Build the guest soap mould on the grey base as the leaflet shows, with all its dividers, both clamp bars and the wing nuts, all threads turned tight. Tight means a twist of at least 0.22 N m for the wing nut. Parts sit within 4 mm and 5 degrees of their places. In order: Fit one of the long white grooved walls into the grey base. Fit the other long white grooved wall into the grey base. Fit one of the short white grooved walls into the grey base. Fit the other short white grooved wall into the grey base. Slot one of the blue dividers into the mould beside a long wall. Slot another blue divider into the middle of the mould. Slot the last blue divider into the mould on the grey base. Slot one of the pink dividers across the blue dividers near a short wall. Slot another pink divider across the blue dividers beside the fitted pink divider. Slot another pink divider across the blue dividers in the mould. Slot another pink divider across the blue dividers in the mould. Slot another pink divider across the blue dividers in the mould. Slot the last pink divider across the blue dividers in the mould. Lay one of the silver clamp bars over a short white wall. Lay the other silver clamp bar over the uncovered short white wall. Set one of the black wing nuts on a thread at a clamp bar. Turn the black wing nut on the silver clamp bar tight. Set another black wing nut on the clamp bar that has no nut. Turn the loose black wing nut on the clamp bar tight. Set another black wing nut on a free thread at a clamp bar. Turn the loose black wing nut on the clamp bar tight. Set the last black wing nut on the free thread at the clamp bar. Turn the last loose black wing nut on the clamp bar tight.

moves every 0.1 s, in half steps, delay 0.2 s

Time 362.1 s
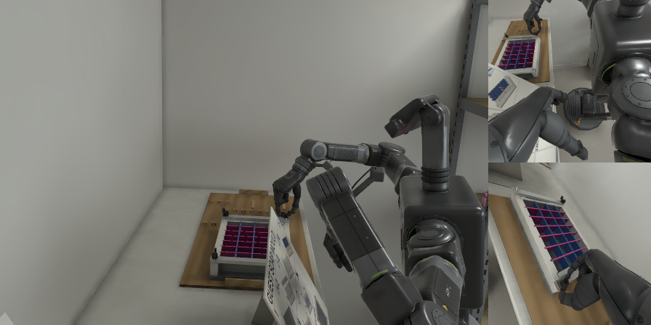C515 R539640633499600500413499450026t515518624i515574626m506545566r490542559l479541553e631602675 L568614484555582480510470405096t515512623i521394624m504394625r487393622l472396602e569608410

Rm500500504r500498504l500500503
Rm500500503r500498503
R500494500r500500502l501500502
R500480500
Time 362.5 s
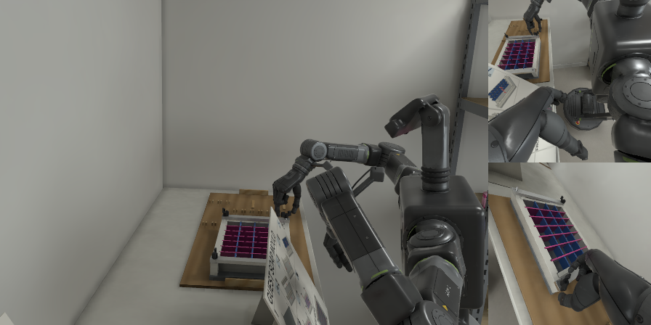C515 R539640633499600500413499450029t515517624i515577626m506544573r490541564l478539557e631602675 L568614484555582480510470405096t515512623i521394624m504394625r487393622l472396602e569608410

R502460499t500501500i500498500
R513464497500488500500t500502500i500497500
R529486494499474498500t501513498i501486498m500500499r500500499l500500499
R529514497499474498500t500503500i500497500m500500501r500499500l500500501
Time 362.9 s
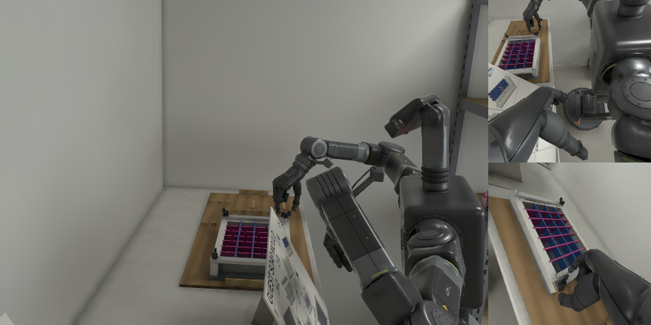C515 R539637634499600500413499450029t515517624i515577626m506544574r490540566l479539559e630601675 L568614484555581480510470405096t515512623i521394624m504394625r487393622l472396602e569608410

R517530499m500500501
R497528505t500497501r500500501
R479514512t500499500i500501500
R474502522500498500500
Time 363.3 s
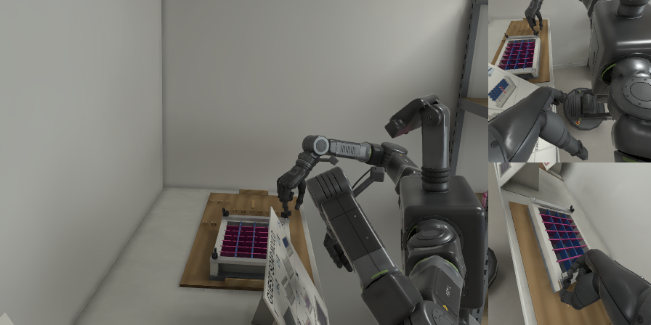C515 R543637633499600500421499439020t515522624i515571626m506544574r490540566l478539560e633602675 L568614484555582480510470405096t515512623i521394624m504394625r487393622l472396602e569608410

R480498530
R493498535
R505498537
R520500533
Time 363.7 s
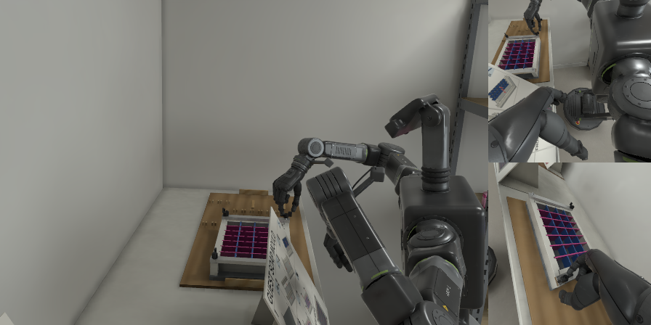C515 R540639636500600500422500438022t515521624i516572626m506544575r490540567l478539560e630602675 L568614484555582480510470405096t515512623i521394624m504394625r487393622l472396602e569608410

R531500524i499498499
R536500506i499496499
R536500493
R530498480i501493499
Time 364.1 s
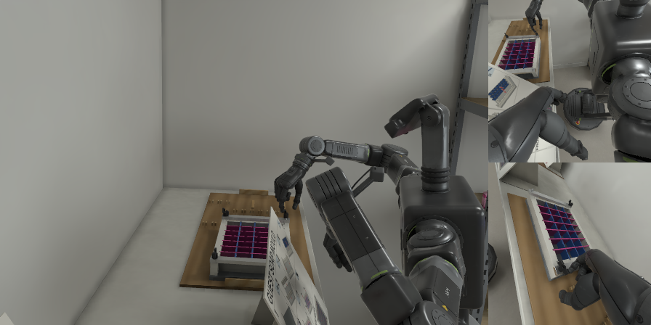C515 R543639642499600500422499438024t515521624i515576626m506544575r490540567l478539560e634604675 L568614484555581480510470405096t515512623i521394624m504394625r487393622l472396602e569608410

R522498471
R509498464i501494499
R495500463i501498500
R480500467i501500501
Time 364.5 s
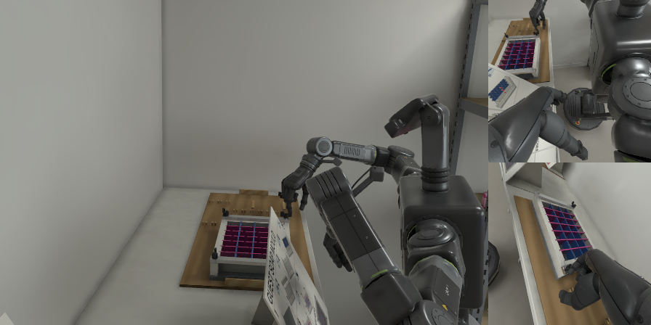C515 R548639639499600500421499438021t515521624i514571625m506544575r490540567l478539560e639605674 L568614484555581480510470405096t515512623i521394624m504394625r487393622l472396602e569608410

R469500476i501503501
R464500491e463484503
R464500507i499507501
R468498521i499508502
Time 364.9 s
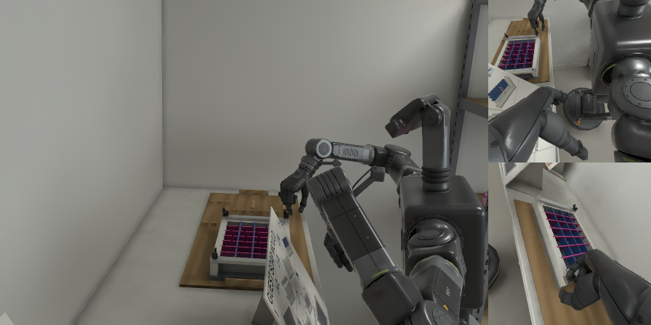C515 R544640633500600500422500438018t515521624i516566624m506544575r490540567l478539560e633603675 L568614484554582480510470405096t515512623i521394624m504394625r487393622l472396602e569608410

R479500531i498508502
R493500538500500500500i498507501
R507500539
R519500531
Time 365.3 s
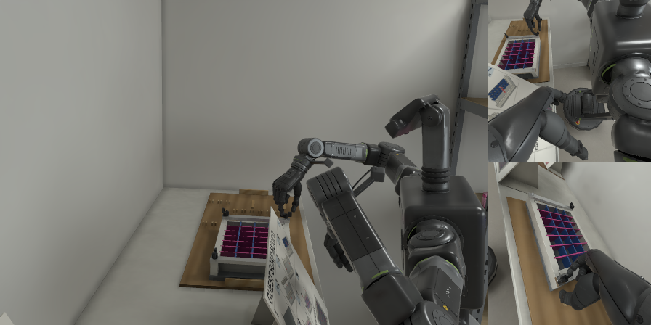C515 R540640636500600500422500438022t515521624i516573626m506544575r490540567l478539560e630602675 L568614484554582480510470405096t515512623i521394624m504394625r487393622l472396602e569608410

R531500521i499497499
R536500506i500495499
R536498493i500493499
R530498480i501492499
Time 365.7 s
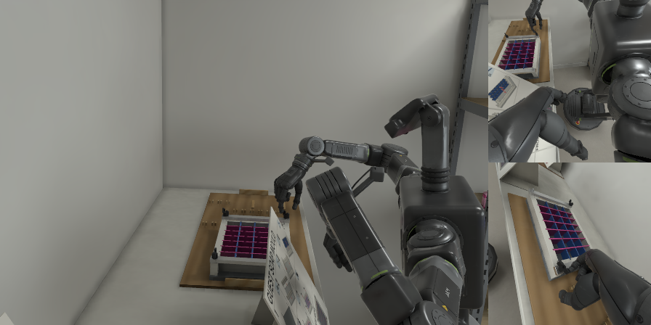C515 R542640642500600500422500438025t515521624i514579626m506544575r490540567l478539560e634603675 L568614484555581480510470405096t515512623i521394624m504394625r487393622l472396602e569608410

R521498469500498500500i502491499
R507498462i502492499
R495498460i501496500
R480500467i501500501
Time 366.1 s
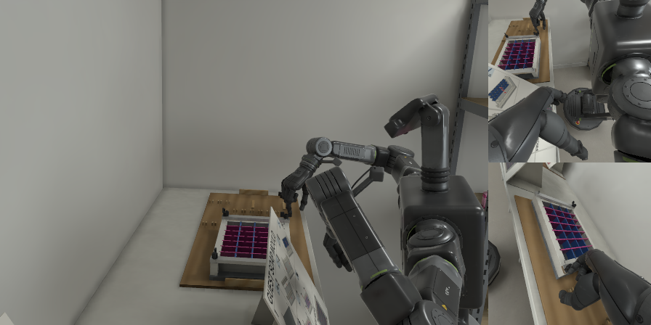C515 R548640639500600500422500438022t515521624i514572625m506544575r490540567l478539560e639604674 L568614484555581480510470405096t515512623i521394624m504394625r487393622l472396602e569608410

R469500476
R464500491i500505501
R464500507i499507501
R468500521i499509501
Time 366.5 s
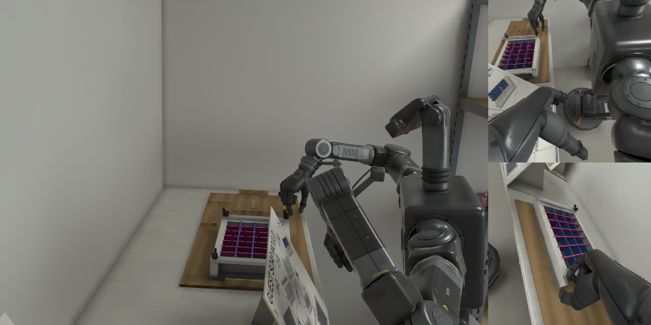C515 R545640633500600500422500437018t515521624i516565624m506544575r490540567l478539560e635603675 L568614484554582480510470405096t515512623i521394624m504394625r487393622l472396602e569608410

R477500532i498509501
R491500536i498508501
R505500537
R520498533i499500500
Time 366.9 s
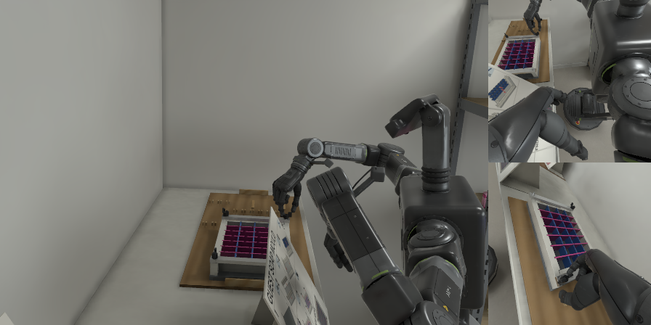C515 R540640636500600500422500437022t515521624i516573625m506544575r490540567l478539560e630603675 L568614484554582480510470405096t515512623i521394624m504394625r487393622l472396602e569608410

R531498524i499497500
R535498507i500495500
R536500493i500493499
R530500480i501492499
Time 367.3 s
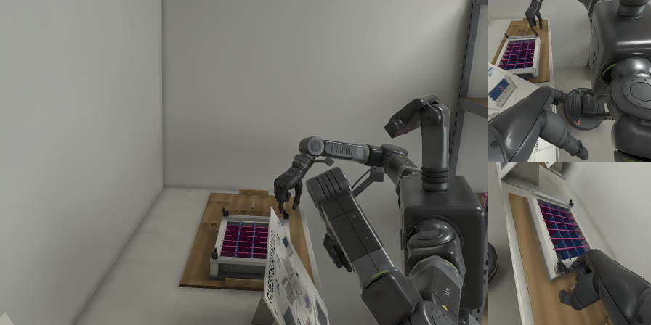C515 R542640642500600500422499437026t515521624i514579626m506544575r490540567l478539560e634604675 L568614484555581480510470405096t515512623i521394624m504394625r487393622l472396602e569608410

R524500469i502491499
R510498463i502492499
R495498460i501496500
R479500466500496500500i501500500
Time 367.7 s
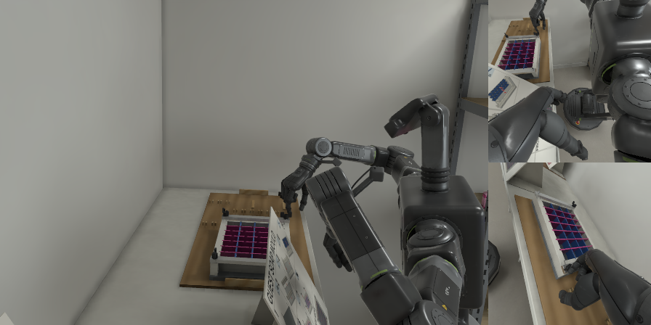C515 R548640639499600500422499438022t515521624i514572625m506544575r490540567l478539560e639605674 L568614484555581480510470405096t515512623i521394624m504394625r487393622l472396602e569608410

R469500476e463484503
R465500493i500505501
R464500507i499507501
R470500520i499508502
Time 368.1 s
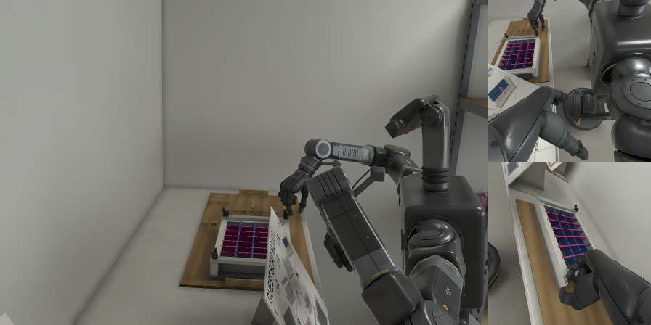C515 R545640633499600500423499436018t515521624i516565624m506544575r490540567l478539560e635604675 L568614484554582480510470405096t515512623i521394624m504394625r487393622l472396602e569608410

R478500529i499508501
R491498536i498507501
R504500539i498504500
R520500533i499501500
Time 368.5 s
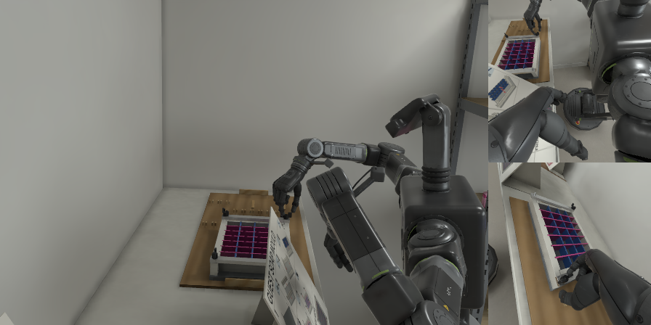C515 R540640636500600500423499436022t515521624i516572626m506544575r490540567l478539560e630602675 L568614484555582480510470405096t515512623i521394624m504394625r487393622l472396602e569608410

R531500524i499498500
R536500509i500495500
R536500493i500493499
R530500480i501491499
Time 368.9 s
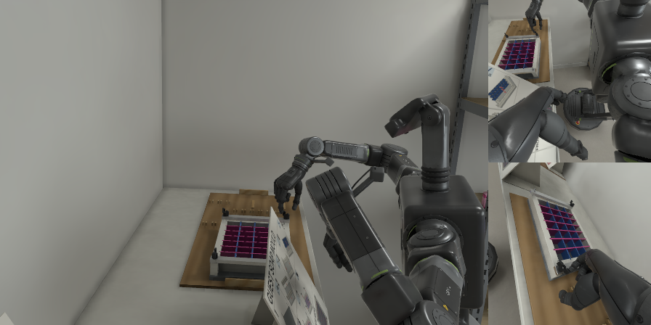C515 R542640642499600500423499436026t515521624i514580626m506544575r490540567l478539560e634603675 L568614484555581480510470405096t515512623i521394624m504394625r487393622l472396602e569608410

R524498469i502491499
R510498463i502492499
R495498460
R479500466
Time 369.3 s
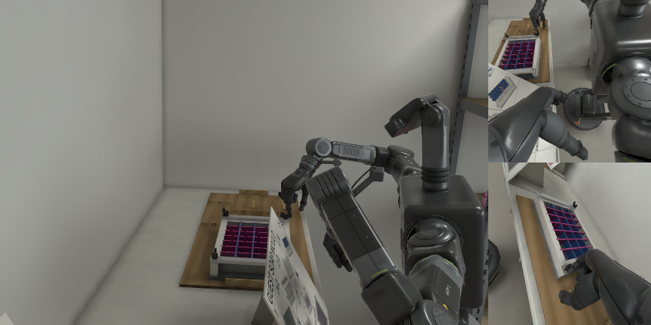C515 R548640639499600500423499437022t515521624i514572625m506544575r490540567l478539560e639605674 L568614484555581480510470405096t515512623i521394624m504394625r487393622l472396602e569608410

R469500476i500502501
R465500493i500504501
R464500507i500507502
R472500510500500500500i499508502
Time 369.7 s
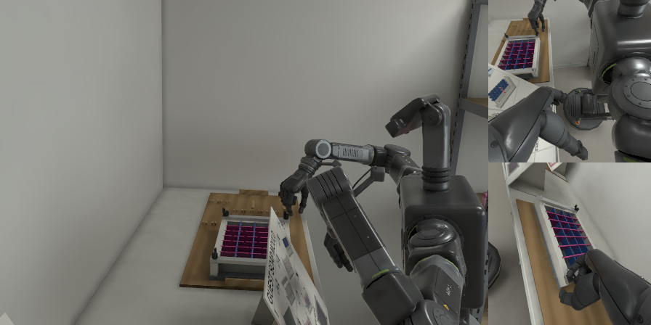C515 R545640633499600500423499436019t515521624i516565624m506544575r490540567l478539560e635604675 L568614484554582480510470405096t515512623i521394624m504394625r487393622l472396602e569608410

Ri499508501
Ri498507500
hold
R498498501
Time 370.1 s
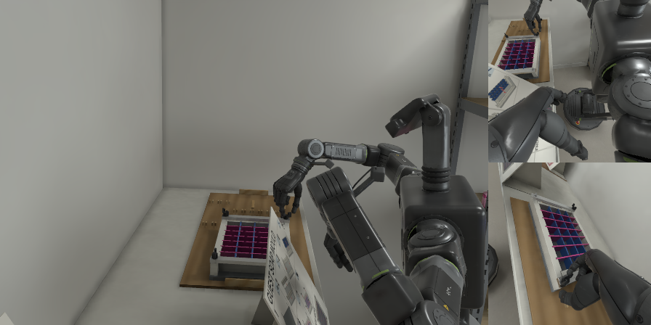C515 R540640634500600500423500436021t515521624i516571626m506544575r490540567l478539560e630603675 L568614484554582480510470405096t515512623i521394624m504394625r487393622l472396602e569608410

hold
R497498500500496500500t500504500i500497500
R496500498500486500500t500505500i500495500
R492500496500476500500i500495500e479488500
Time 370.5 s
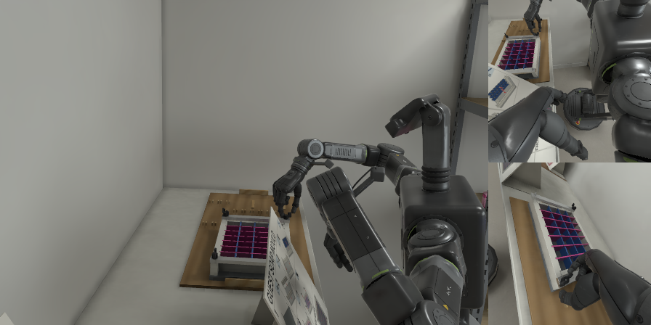C515 R540640634500600500423500436023t515521624i515574625m506544575r490540567l478539560e630603675 L568614484554582480510470405096t515512623i521394624m504394625r487393622l472396602e569608410

R490502495500470500500t500504500i500495500e477490498
R492500494500474500500t500503500i500495500
R496500495500484500500t500504499i500494499m500500499r500500499l500500499
Rt501517495i502482494m500500497r500500497l500500498
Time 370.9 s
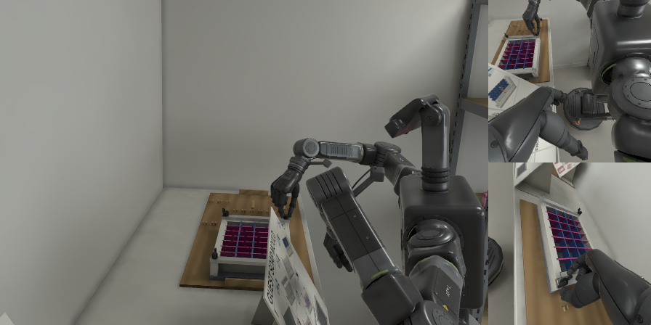C515 R539641634500600500433500426015t515526624i515569626m506544575r490540567l478539560e627601675 L568614484555581480510470405096t515512623i521394624m504394625r487393622l472396602e569608410

Rt503529489i505472488l501500497
Rt503524491i504478491m500500497r500500497
Rt503512496i502490497m500500497r500500497l501501497
Rt503508498i501495499m500500497r500500497
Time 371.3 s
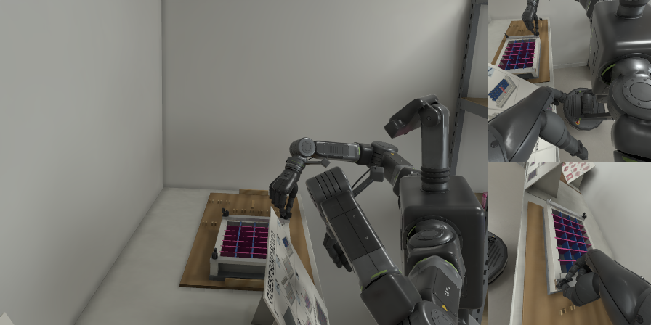C515 R538641633500600500438500421000t514539621i517553621m507544572r490540564l479539558e625601674 L568614484555582480510470405096t515512623i521394624m504394625r487393622l472396602e569608410

Rt502500501i498505503m500500497r500500497l500500498
R499500498500520500500t502496501i498508503m500500497r500500497l500500498
R499500498500550500500t502495501i498509503m500500497l500500498
R500500500500570500500t502495501i498510503r500501499l500501498
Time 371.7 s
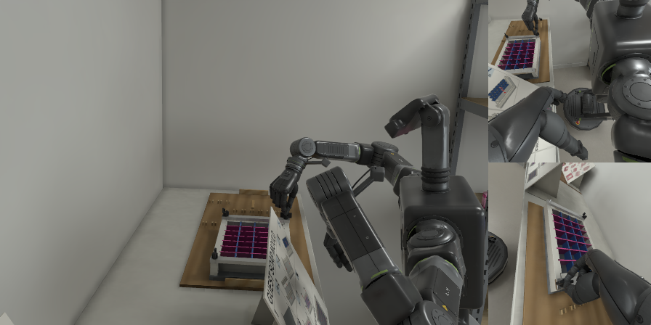C515 R538641633500600500438500421000t513539622i518550621m507544568r490540561l479540555e625601674 L568614484554582480510470405096t515512623i521394624m504394625r487393622l472396602e569608410

R500500500500578500500t502495502i498510503r500502500l500501500
R497500500500578500500t503500501i499507503m500500502r500501501l500500501
R496500501500578500500m500500503r500500502l501499503
R496500501500576500500i499506502m500500504r500500503
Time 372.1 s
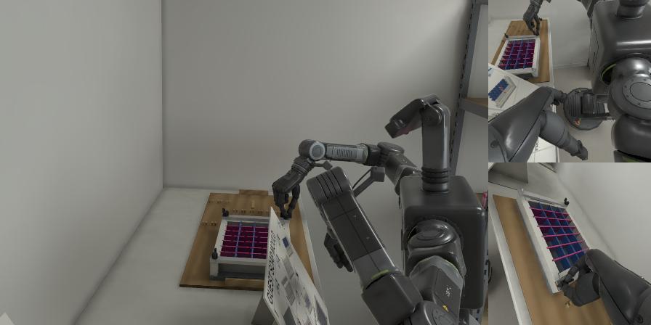C515 R539641633500600500413500451000t513533623i517553622m507544566r490541559l478541553e630602675 L568614484554582480510470405096t515512623i521394624m504394625r487393622l472396602e569608410

R497500500500578500500t503502500r500500503l500499502
R497500500500578500500t503502500i499502501m500500503l500499502e466482497
R499500498500578500500r500500502
R500500500500578500500t504498500i499505501
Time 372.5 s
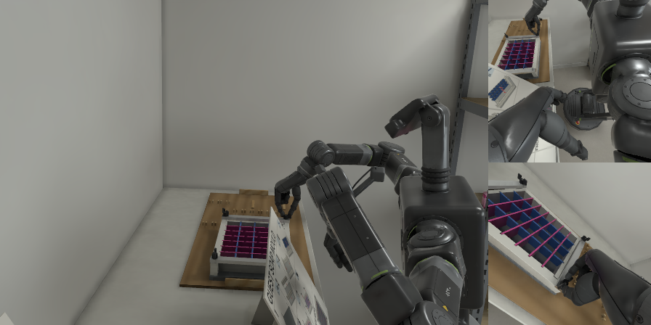C515 R539641633500600500400500502004t512532624i517558624m507544570r490541562l479540556e629601675 L568614484555582480510470405096t515512623i521394624m504394625r487393622l472396602e569608410

R500502500502578499500l500500501e432474487
R498500501502578499500m500500501 Le497500503
R499500498502578499500e420468473
R500500500502578499500r500499501
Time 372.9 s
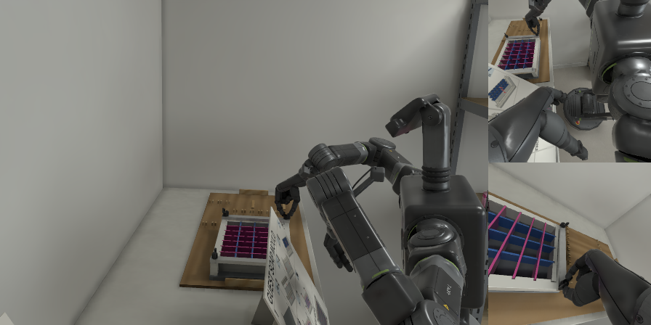C515 R538641633499600499414500551006t510531624i516560625m507544572r490541564l479539558e620597673 L568614484555582480510470405096t515512623i521394624m504394625r487393622l472396602e569607410

R500500500500578497500t506499501
R502500499500578497500e427468463
R502500499500578497500e435448458
R502500499500580497500e446432454
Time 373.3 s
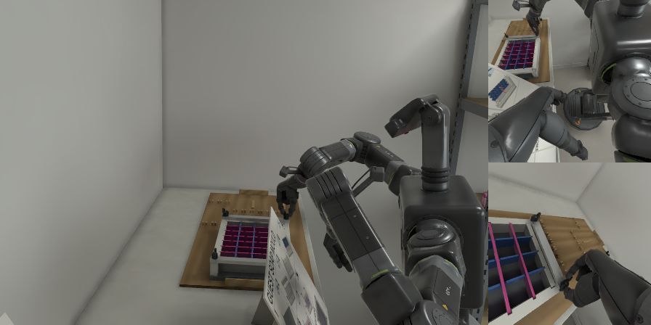C515 R538641633499600500451500587007t508530623i517560625m507544572r490540565l478539558e605592669 L568614484555581480510470405096t515512623i521394624m504394625r487393622l472396602e569608410

R503500500500580497500e452436452
R503500500500566497500e463444456
R504500499500546497500
R504500499499534498500e482474476
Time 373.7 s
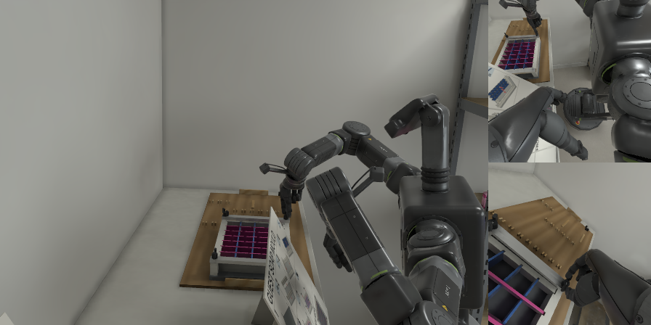C515 R538641633499600500507500600006t504532623i517561625m507544572r490540565l478539558e593579659 L568614484555581480510470405096t515512623i521394624m504394625r487393622l472396602e569608410

R503498500500494500500e503502503
hold
hold
hold
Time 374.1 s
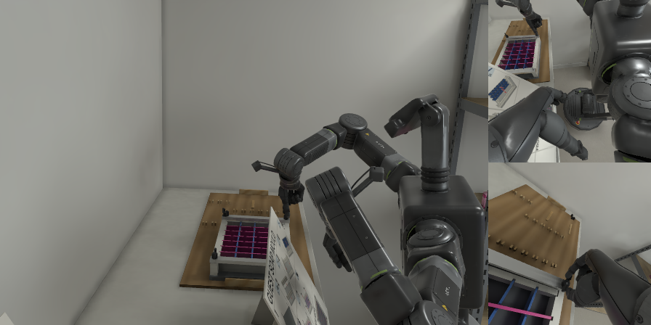C515 R538641633499600500520500598006t503531623i517561625m507544572r490540565l478539558e591576658 L568614484555581480510470405096t515512623i521394624m504394625r487393622l472396602e569608410

hold
R501498502500464500500e526482506
R501498502500424500500
R501498502498400501500
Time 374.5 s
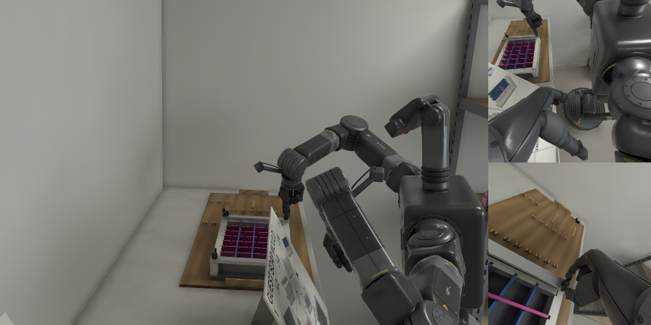C515 R538641633499600500513500599007t505531623i517561625m507544572r490540565l478539558e592578659 L568614484555581480510470405096t515512623i521394624m504394625r487393622l472396602e569608410

R501500502498406501500
R500498500500438500500t504499500i499502500m499500502r500500501l500500502
R500498500
hold
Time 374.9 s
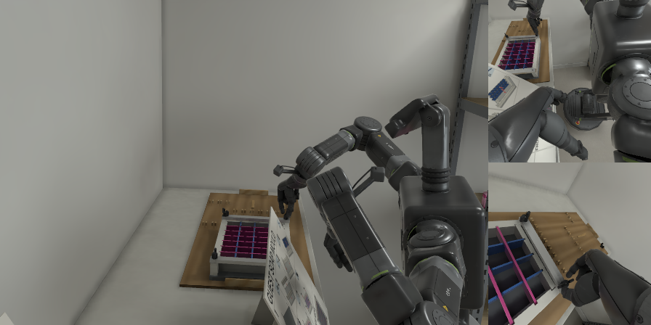C515 R538641634499600499453500588009t514529624i516563625m507544573r490540565l478539558e605579665 L568614484554582481510470405096t515512623i521394624m504394625r487393622l472396602e569608410

R500500500500500500500
hold
hold
R501472502t500494500i500506500
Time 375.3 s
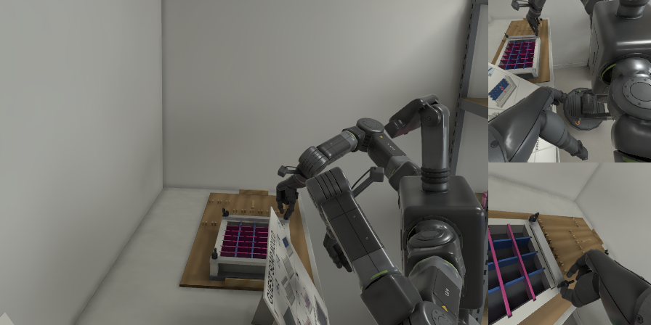C515 R538640633499600500448500585011t515528624i515565625m506544574r490540566l478539560e608581667 L568614484555581481510470405096t515512623i521394624m504394625r487393622l472396602e569608410

R501448510t500489500i500511500
R502440543500498500500t500488500i500512500
R505456580500494500500t500493500
R507476607500494500500t500497500e574536529
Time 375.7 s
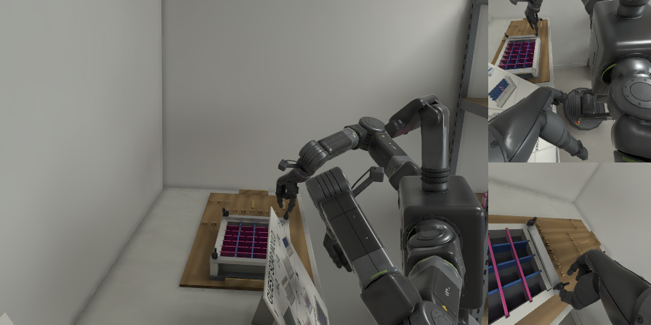C515 R538634635499600500447500585022t515521624i515572626m506544574r490540566l478539560e609580667 L568614484555581480510470405096t515512623i521394624m504394625r487393622l472396602e569608410

R506490615500494500500e570538524
R506498615500494500500
R505500614500494500500
R505502614500494500500
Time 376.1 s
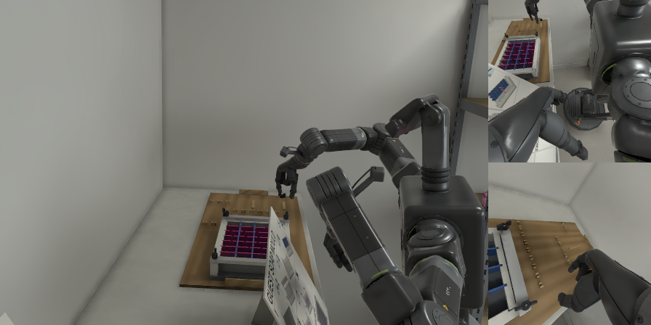C515 R540630658500600499443501582030t515516624i515578625m506544574r490540566l478539560e625587672 L568614484555582480510470405096t515512623i521394624m504394625r487393622l472396602e569608410

R505502614501494502500
R505502614503494500500
R506504613503494500500
R505506611500494500500e521512500
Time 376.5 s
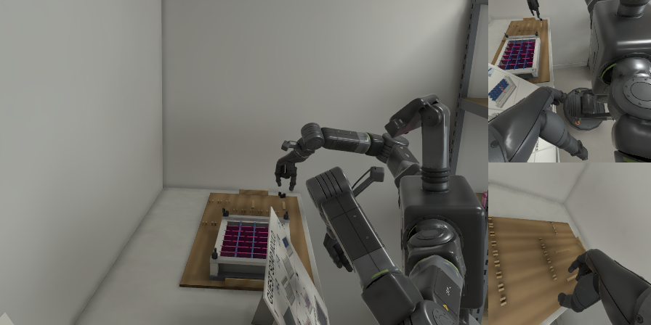C515 R541631681500600499440501580030t515516624i515578625m506544574r490540566l478539560e634595674 L568614484555581480510470405096t515512623i521394624m504394625r487393622l472396602e569608410

R506510613500494500500
R505510614501492502500
R505518611503492500500
R504524610503494500500
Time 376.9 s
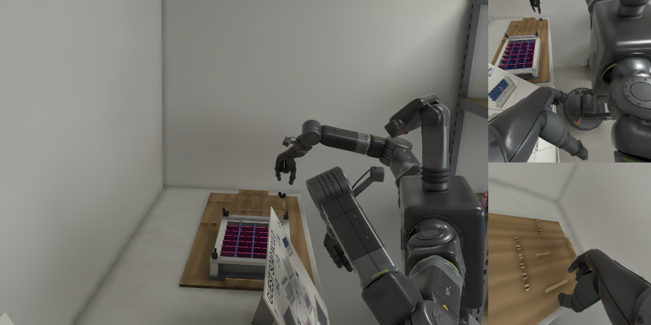C515 R543633703500600499436501577030t515516624i515578625m506544574r490540566l478539560e636597674 L568614484555582480510470405096t515512623i521394624m504394625r487393622l472396602e569608410

R502530605501494502500
R502540595501494502500
R503552581501494502500e473498499
R503556553
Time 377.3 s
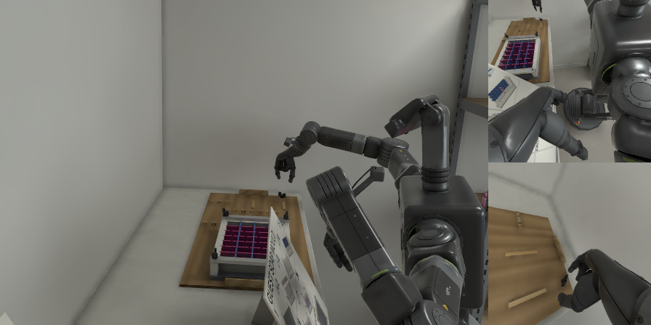C515 R544638722500600499433501574030t515516624i515578625m506544574r490540566l478539560e634598674 L568614484554582480510470405096t515512623i521394624m504394625r487393622l472396602e569608410

R499550527503498500500
R498532507
hold
R500498497500500500500
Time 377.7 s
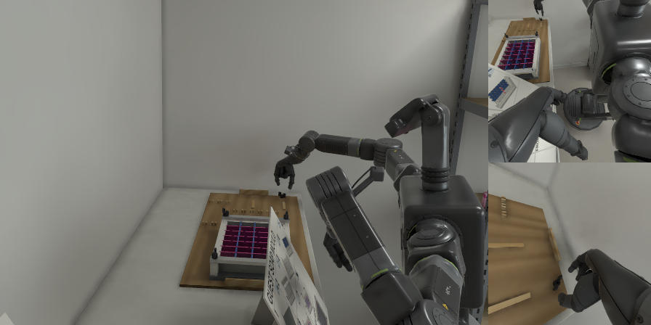C515 R545648732500600500431501573030t515516624i515578625m506544574r490540566l478539560e630598674 L568614485555582480510470405096t515512623i521394624m504394625r487393622l472396602e569608410

hold
hold
R493508495
R491520492498498501500
R492526494
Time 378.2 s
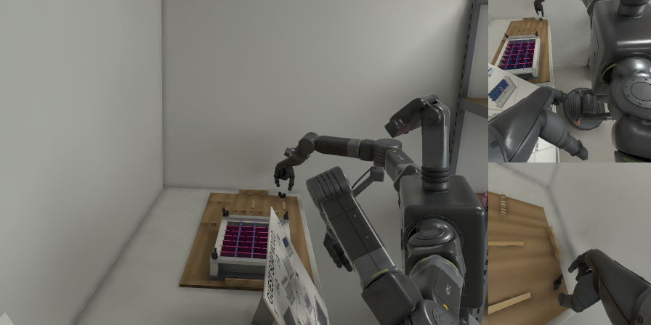C515 R545649732500600500431501573030t515516624i515578625m506544574r490540566l478539560e629598674 L568614484555581480510470405096t515512623i521394624m504394625r487393622l472396602e569608410

R497524497
R499520498
R502514499t500504500i500497500
R502506499t500506500i500495500
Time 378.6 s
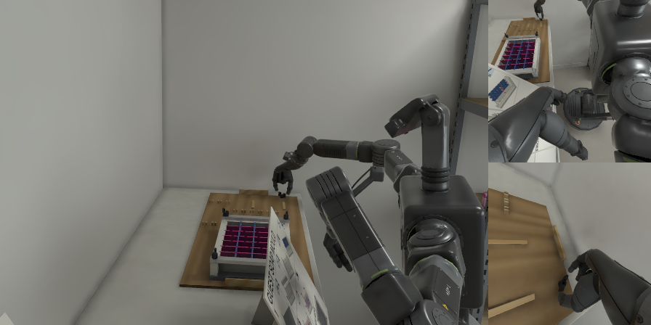C515 R544654731500600499431501572030t515516624i515578625m506544574r490540566l478539560e628600674 L568614484555581480510470405096t515512623i521394624m504394625r487393622l472396602e569608410

R502502499i500495500
R500500497t500504500i500495500
Rt500504500i500495500
Ri500499500
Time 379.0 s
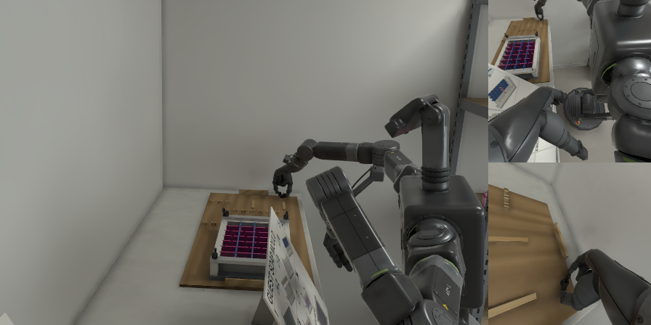C515 R544656731500600499431501572023t515521624i515574626m506544574r490540566l478539560e628600674 L568614484555582480510470405096t515512623i521394624m504394625r487393622l472396602e569608410

Rt500502499i500496499l501500499
Rt501506498i501491498m500500498r500501498l501500498
Rt501511498i501487497m501500497r500500497l501500497
Rm501500497
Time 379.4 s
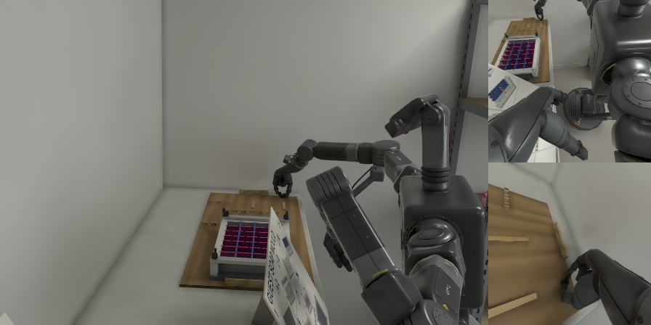C515 R544656731500600499431501572021t515522624i515572625m506544574r490540566l479539559e628600674 L568614484555581480510470405096t515512623i521394624m504394625r487393622l472396602e569608410

Rt501512498m500500497r500500497l501500497
Rm500500497r500500497
R500496497m500500497l500500498
Rm500500497r500500497l500500498
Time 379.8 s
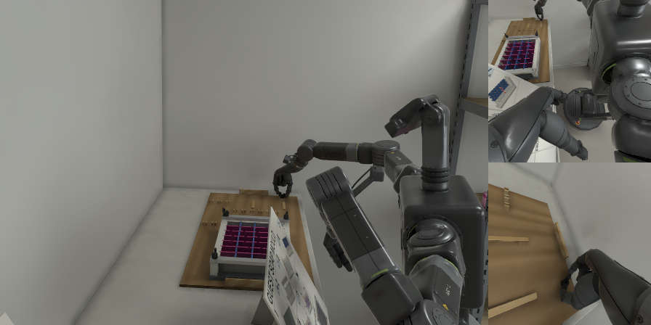C515 R544656731500600499431501572020t515523624i515571625m506544570r491540561l480539556e628600674 L568614484555581480510470405096t515512623i521394624m504394625r487393622l472396602e569608410

hold
Rm500500497r499501497l500501498
hold
Rm500500497l500501498
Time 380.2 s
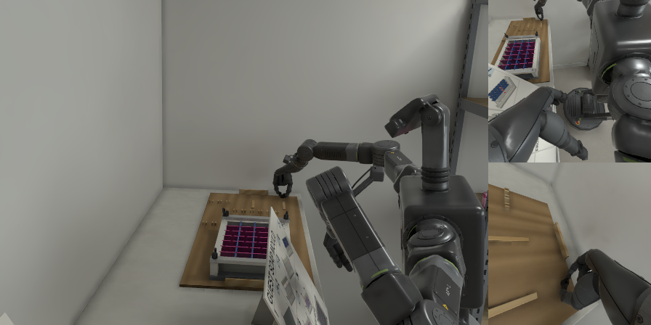C515 R544656731500600499431501572020t515523624i515571625m506544567r491540559l479539554e628600674 L568614484555581480510470405096t515512623i521394624m504394625r487393622l472396602e569608410

R500484497
R500462497m500501498r500501499l500501499
R500438484503498500500
R499420459
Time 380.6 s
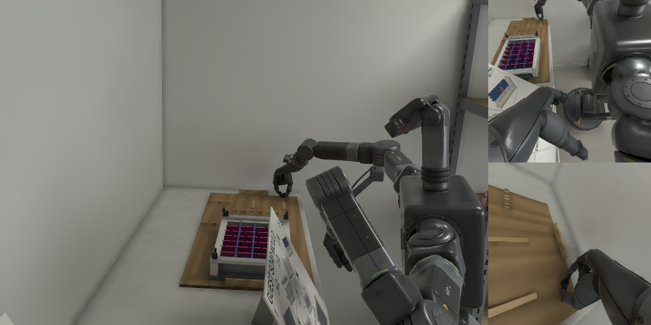C515 R544654731500600499431501572020t515523624i515571625m506544563r490541557l479541552e628600674 L568614485555581480510470405096t515512623i521394624m504394625r487393622l472396602e569608410

R497420429500496500500t500512498r500502499
R498434405500494500500
R498452389499494498500
R499464381499494498500
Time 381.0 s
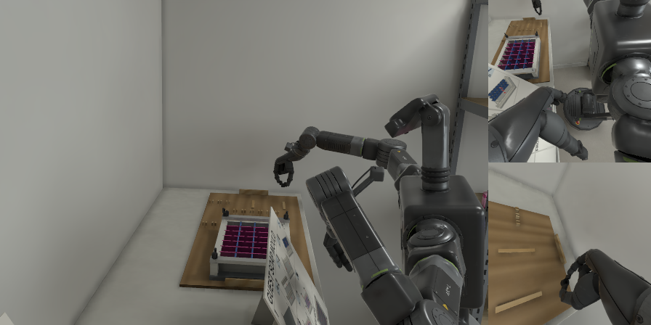C515 R543640722499600500429500571020t515523624i515571625m506545563r490542556l478541551e632598674 L568614484555581480510470405096t515512623i521394624m504394625r487393622l472396602e569608410

R496474378499494498500
R498482376499494498500
R495486376500494500500
R498488376499494498500
